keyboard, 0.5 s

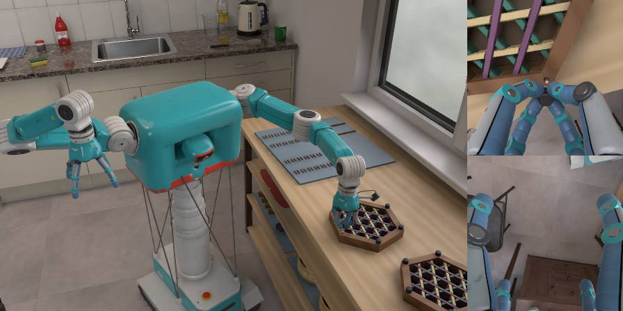R -400 630 956, 0 100 0, 95 0 -32, 126, tips 0 -73 123, 72 0 123, 0 72 123, -72 0 123. L 329 901 1072, 0 100 -1, 67 -1 -75, 10, tips 0 12 123, 11 0 123, 0 -11 123, -12 0 123. Base. Camera 974, -1 51 86, 100 3 0

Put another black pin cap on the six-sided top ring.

L> d3 f19 s1 x10 index 1 0 0 ring 0 0 1
